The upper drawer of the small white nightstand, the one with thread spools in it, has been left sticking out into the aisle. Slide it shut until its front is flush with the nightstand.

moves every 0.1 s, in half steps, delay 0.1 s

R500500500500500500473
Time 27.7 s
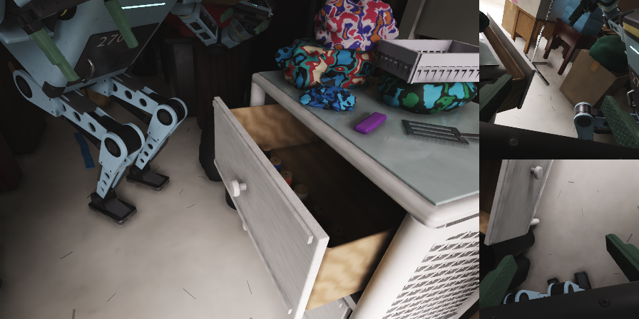C535 R444531365535594505447525419110e362509328 L499532480461520410409481536110e475564575

R507510497498498499500
R516526491498496496460
R529546486496490492460
R540566483492484487460
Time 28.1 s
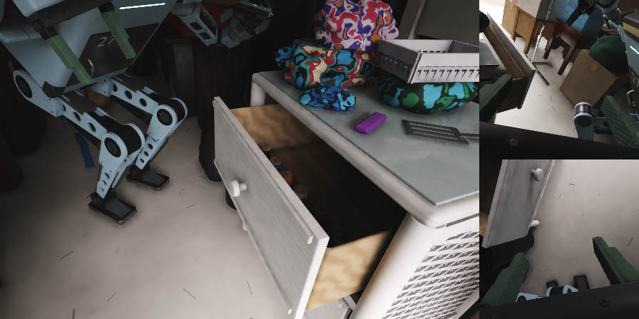C535 R447535363537593505449524418073e361509328 L499532480461520410409481536110e475564575

R547580488487480484461
R546586492484478480460
R547586498484476477463
R547584502484474477500
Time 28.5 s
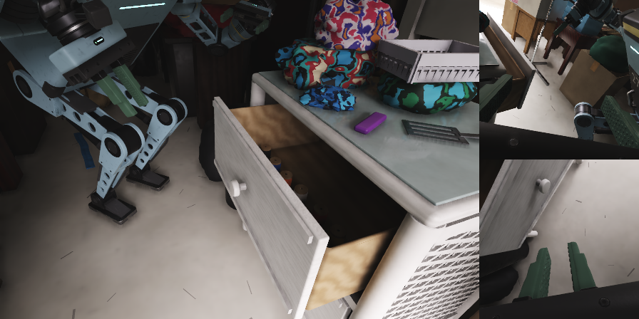C535 R456553361547588502465521409016e360509328 L499532480461520410409481536110e475564575

R548582508484474477500
R550580512484474477500
R554578517484476477500
R559576523486476478500
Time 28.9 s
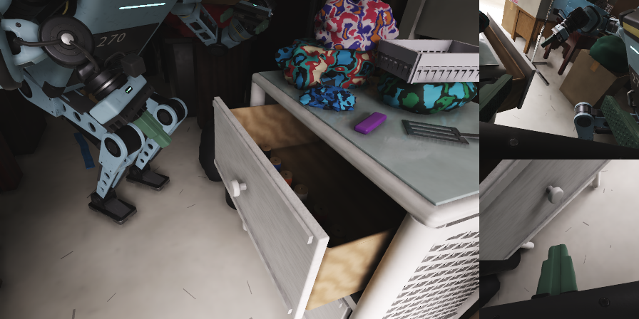C535 R467571362560580502487513402000e364520328 L499532480461520410409481536110e475564575

R569570529484476480500e546594514
R580562534484478480500
R585544535488482485500
R582526533492488490500
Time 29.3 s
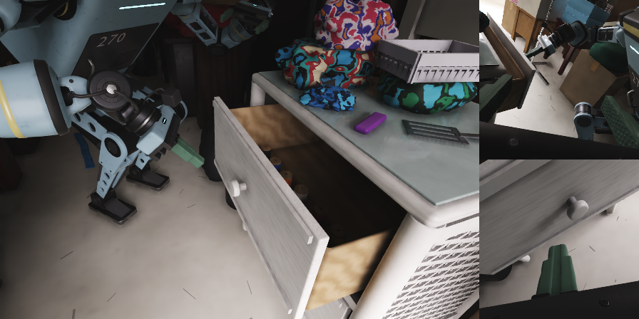C535 R483585368570572505505503400000e374540331 L499532480461520410409481536110e475564575

R572510529
R558502524499498494500
R552500520501500496500
R553500518
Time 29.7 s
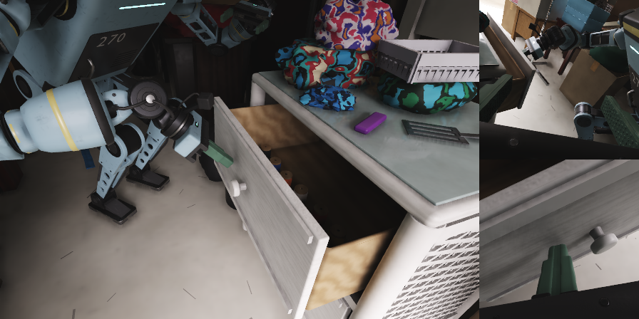C535 R497588374573569506509500400000e387552336 L499532480461520410409481536110e475564575

R558500522501500496500
R564500523
R567500525501500496500
R567498525501500496500
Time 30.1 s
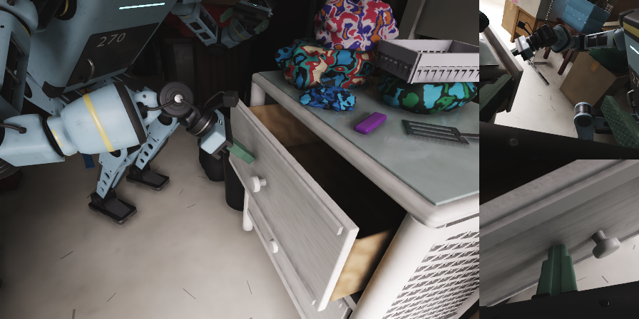C535 R510588378574567507509500400000e399558340 L498532480461520410409481536110e475564575

R559498520501500496500
R548498518501500496500
R537498513
R527498510
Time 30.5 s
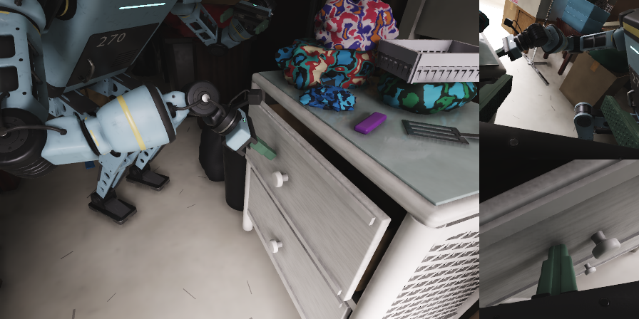C535 R522588383575565507509500400000e411561346 L499532480461520410409481536110e475564575

R522498507
R520500506499500497500
R514500504
hold
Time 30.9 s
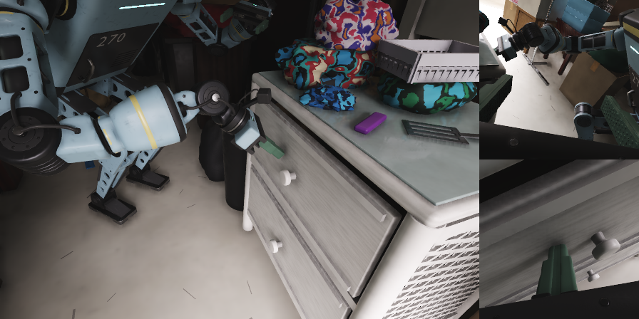C535 R526588384576565506509499400000e415562348 L498532480461520410409481536110e475564575

R507500504501500498500
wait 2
R496498502
R479498496501500498533
R453496483
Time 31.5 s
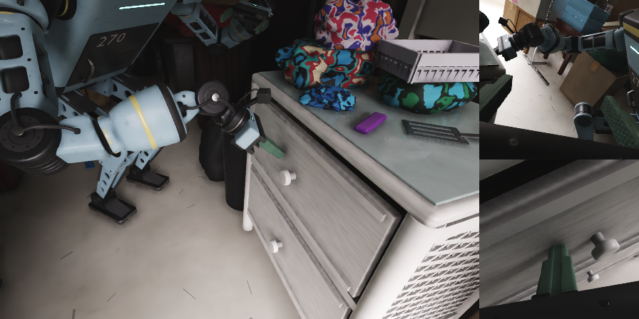C535 R526587384576564506509500400000e415562348 L499532480461520410409481536110e475564575

R431488474500500500540
R422482470500500500540e424482462
R420474469500500500540e422474462
R425472472502500501540
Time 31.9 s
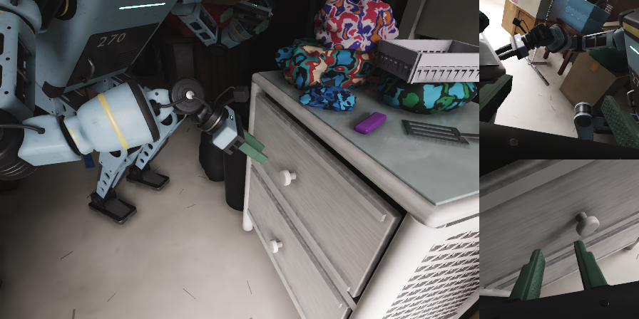C535 R513585379577564506508499400044e402559342 L499532480461520410409481536110e475564575

R436470477502500501540
R452478482500498500537
R467484488
R483490493
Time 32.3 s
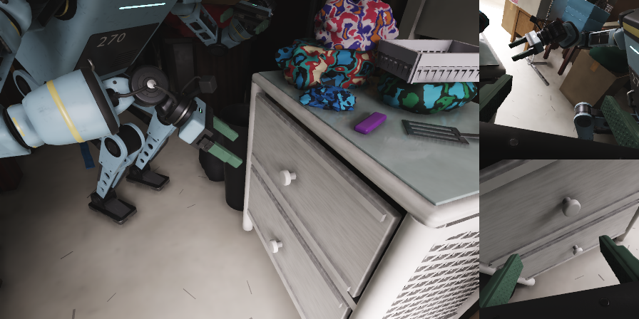C535 R499579374577564506509500400102e389552335 L499532480461520410409481536110e475564575

R494496498
hold
hold
hold
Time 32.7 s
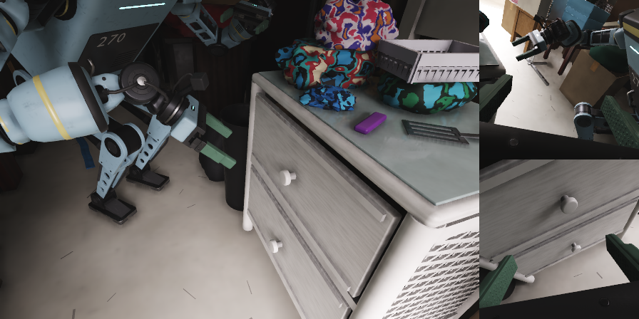C535 R496578373577564507509500400110e386550334 L499532480461520410409481536110e475564575

R500500500
hold
hold
hold
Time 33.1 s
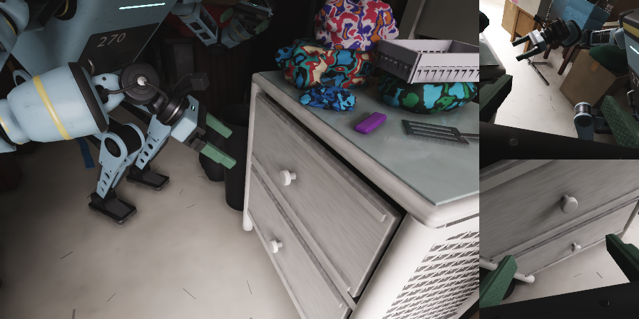C535 R496578373576564507509500400110e386550334 L499532480461520410409481536110e475564575

hold
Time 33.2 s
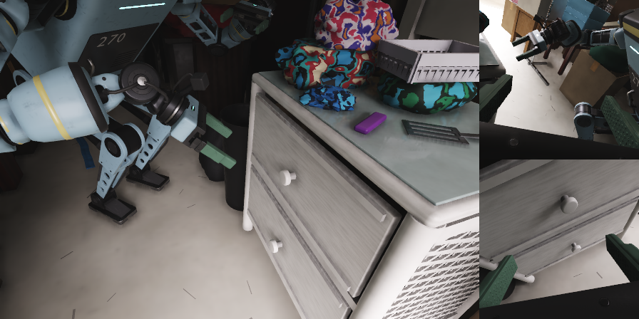C535 R496578373576564507509500400110e386550334 L499532480461520410409481536110e475564575

hold
hold
hold
hold
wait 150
done
